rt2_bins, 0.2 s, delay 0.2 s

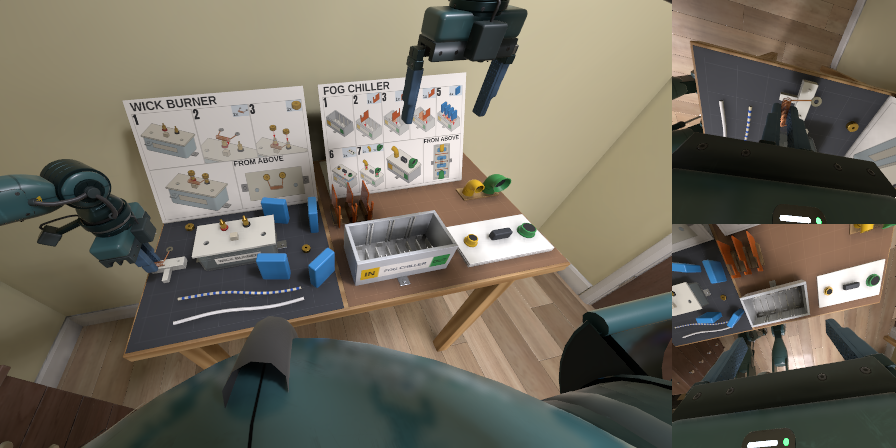R 458 -262 345, -1 0 -100, 0 -100 0, 110. L 483 292 69, 0 0 -100, 100 1 0, 10. Base. Camera 107 -17 524, 66 -14 -74, -21 -98 0

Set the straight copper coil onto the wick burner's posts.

0 128 128 128 128 128 128 0 133 107 145 128 129 126 255 128 128 128
